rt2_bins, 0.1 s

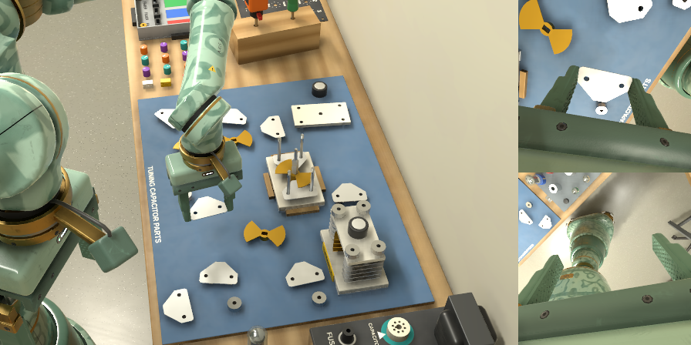R 385 -221 1308, 0 0 -100, 0 -100 0, 110. L 351 199 951, 0 0 -100, -81 -58 0, 61. Base. Camera 663 -512 1864, -20 65 -73, 95 30 0

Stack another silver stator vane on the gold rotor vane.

0 128 128 128 128 128 128 0 144 141 137 128 128 124 136 128 128 128
